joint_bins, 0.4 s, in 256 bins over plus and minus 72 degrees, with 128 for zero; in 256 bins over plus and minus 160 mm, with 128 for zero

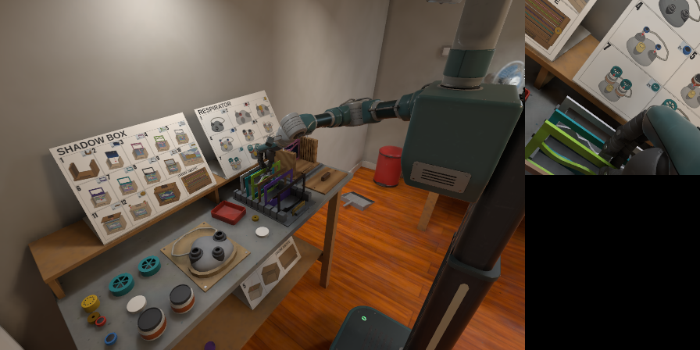R joints 71 23 -81 102 -146 86 -101, 574 34 980, 5 0 -100, 100 -4 5, 0, tips 15 41 124, 24 54 126, 7 54 125, -10 40 64, -21 39 58. Torso joints 756. Base. Camera 24 702 1447, 56 -66 -50, -77 -63 -4

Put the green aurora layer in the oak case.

141 127 136 131 142 139 124 0 127 127 128 128 128 128 128 128 128 128 128 124 128 128 126 128 128 128 128
